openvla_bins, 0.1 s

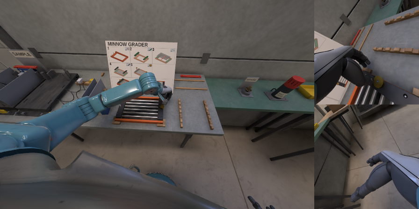R 425 408 425, 6 -39 92, 86 49 15, 96, tips 15 -12 123, 21 106 124, 4 106 125. L 44 -20 613, 0 61 79, -62 62 -48, 37, tips 12 -24 123, 24 -75 126, 6 -76 126. Base. Head 18 52. Camera 1368, 0 -61 -79

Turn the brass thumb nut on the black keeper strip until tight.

128 128 128 128 128 128 255 128 128 128 128 128 128 128 128 128 130 130 126 128 128 128 100 129 129 129 128 128 128 128 128 128 128 128 128 128 128
